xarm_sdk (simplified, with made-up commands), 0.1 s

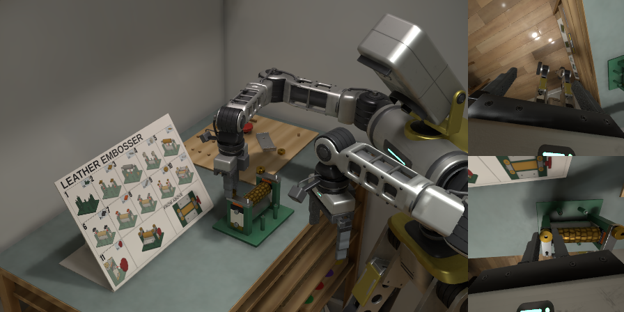R 440 -238 134, 0 0 -100, -69 -72 0, 25. L 369 164 263, 0 0 -100, 0 -100 0, 110. Base. Camera 862 1045 1045, -27 -81 -51, -95 32 -1
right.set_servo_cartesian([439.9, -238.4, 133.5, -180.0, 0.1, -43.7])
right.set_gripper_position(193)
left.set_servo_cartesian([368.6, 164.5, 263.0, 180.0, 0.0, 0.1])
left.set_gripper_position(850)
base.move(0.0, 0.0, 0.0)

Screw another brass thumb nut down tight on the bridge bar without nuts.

right.set_servo_cartesian([440.0, -238.4, 134.6, -180.0, 0.1, -71.1])
right.set_gripper_position(0)
left.set_servo_cartesian([368.6, 164.4, 263.5, 180.0, 0.0, 0.1])
base.move(-0.1, 0.0, 0.0)
